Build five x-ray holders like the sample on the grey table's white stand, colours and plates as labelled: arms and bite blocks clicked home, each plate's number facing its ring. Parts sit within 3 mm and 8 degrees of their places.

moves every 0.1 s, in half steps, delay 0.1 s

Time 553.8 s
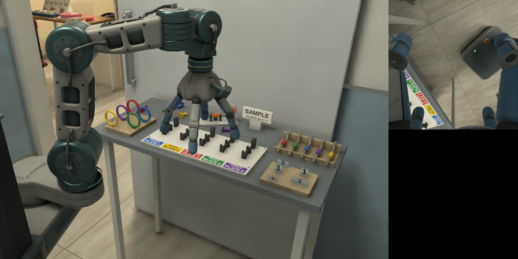C528 R506604448500600500401500516160t500407658i593500658m500593658r407500658e439548434

hold
B500500498
B500500492
B500500484
B500500475
B500500468
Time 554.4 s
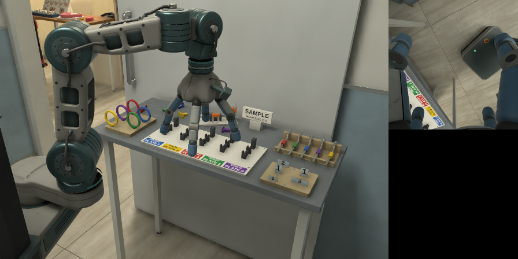C528 R507604444500600500402500520160t500407658i593500658m500593658r407500658e439548433

B500500461
R499500498 B500500455
B500500449
B500500443
B500500437
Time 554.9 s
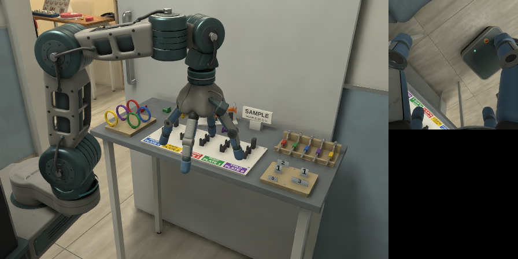C528 R507604424500600500407500536160t500407658i593500658m500593658r407500658e438548425

R502500499 B500500433
B500500429
R499500498 B500500425
B500500422
B500500420
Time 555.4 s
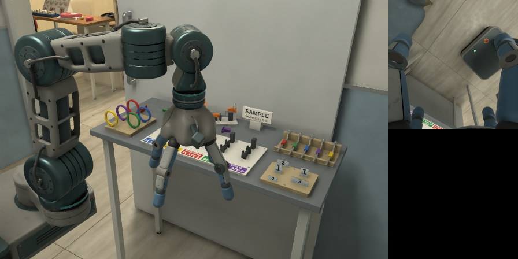C528 R499605393500600500420500560160t500407658i593500658m500593658r407500658e434548413

B500500418
B500500417
B500500418
B500500419
B500500420
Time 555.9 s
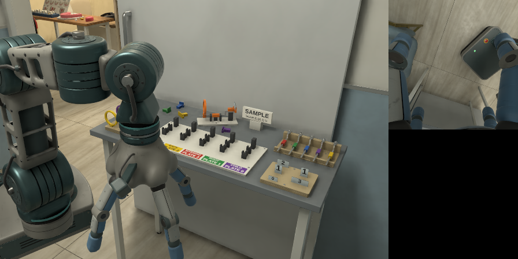C528 R481605361500600500442500582160t500407658i593500658m500593658r407500658e425548400

B500500423
B500500426
B500500430
B500500434
B500500440
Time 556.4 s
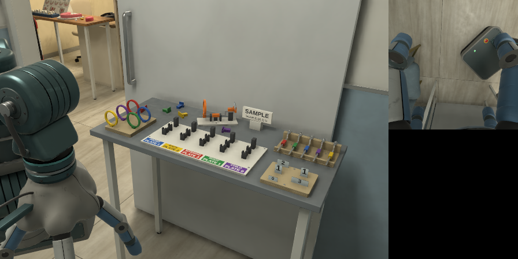C528 R457605338500600500468500595160t500407658i593500658m500593658r407500658e414548392

B500500446
R503498501 B500500452
B500500458
B500500465
B500500473
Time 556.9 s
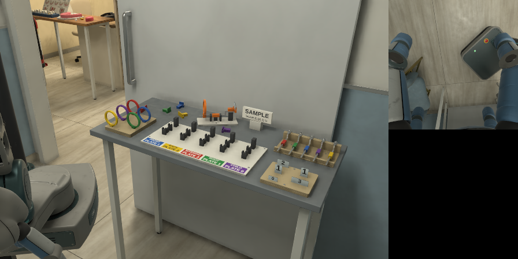C528 R437604327500600500486500599160t500407658i593500658m500593658r407500658e405548388

R501500502 B500500480
B500500488
hold
B504500506
B510500517
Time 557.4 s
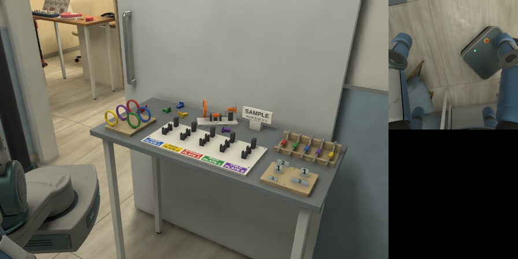C528 R432605325500600500491500600160t500407658i593500658m500593658r407500658e402548387

B518501529
R506498501 B525501540
B531501548
B536502556
R501500502 B541503564
